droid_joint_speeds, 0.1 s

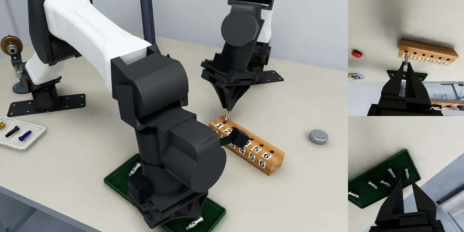R joints 27 53 46 74 89 97, 499 -23 48, 11 7 -99, 93 35 12, 24. L joints 36 -5 117 50 81 -25, 286 124 87, 16 -31 -94, 89 46 -1, 11. Camera 787 -128 477, -77 19 -61, 24 97 1

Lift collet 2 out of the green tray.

[0.01, 0.03, 0.08, -0.10, 0.04, 0.01, 0.68, 0.00, 0.00, 0.03, -0.03, 0.00, 0.00, 0.99]
